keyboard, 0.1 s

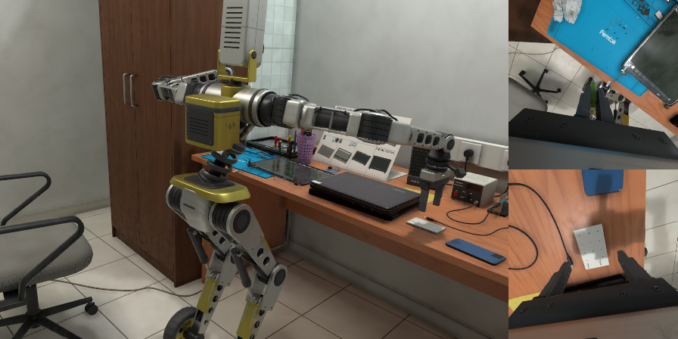R 591 490 1305, -2 100 -1, -75 -2 -67, 86. L -114 355 1931, 0 100 0, 92 0 -40, 10. Base. Camera 1320, 1 29 96, 100 -4 0

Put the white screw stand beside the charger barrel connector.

R> r19 L> x10
